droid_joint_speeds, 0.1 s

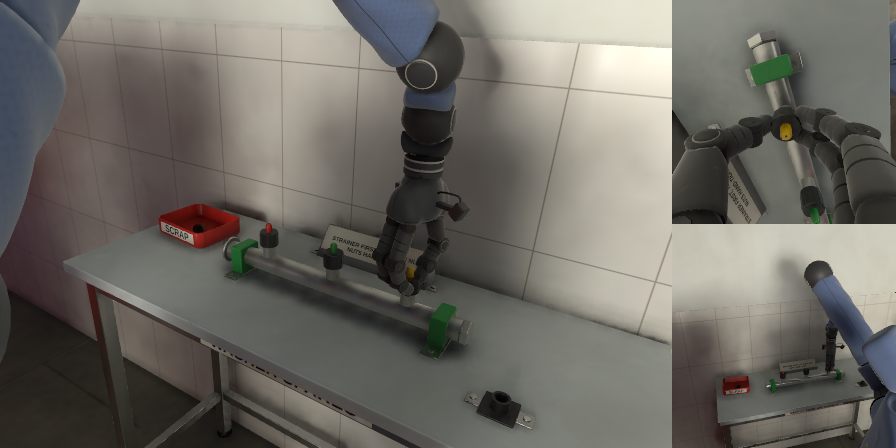R joints 137 14 117 114 36 27 30, 465 -749 902, 0 0 -100, -34 94 0, 23, tips 0 -24 176, 15 22 177, -15 22 178. Torso joints 561. Base. Camera -159 -408 1293, 87 -29 -40, -30 -95 4

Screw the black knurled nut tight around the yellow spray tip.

[0.19, 0.11, 0.15, 0.01, -0.31, 0.06, 1.81, 0.94, 0.000, 0.000, 0.000, 0.000, 0.000, 0.000, 0.000, 0.000, 0.000, -0.005, 0.000, 0.000, 0.00]
